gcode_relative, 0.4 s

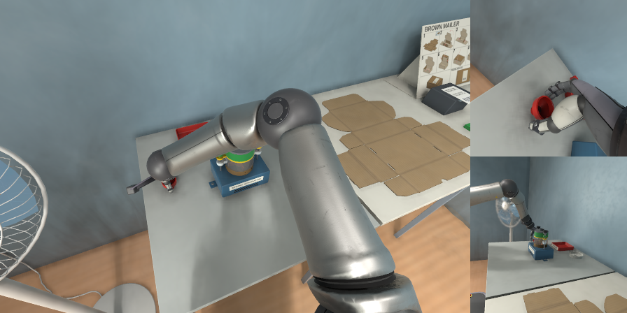R 570 5 33, 0 0 -100, 100 -2 0, 56, tips 12 5 105, 20 74 106, 6 73 105, -8 34 55. Base. Head -22 48. Camera 124 -31 581, 62 -26 -74, -38 -92 0

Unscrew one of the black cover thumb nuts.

G91 G1 X-2.5 Y-8.8 Z66.5 A0.0 B0.1 C-6.0 S55.9
